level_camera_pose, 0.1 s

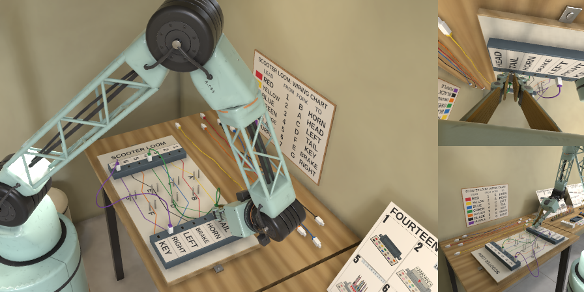R 39 946 961, -38 63 68, -87 0 -49, 12. Camera 1029, 2 59 81, 100 -4 0
R510736490462563568413500451012

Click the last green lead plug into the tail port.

R510737490463563568413501451000
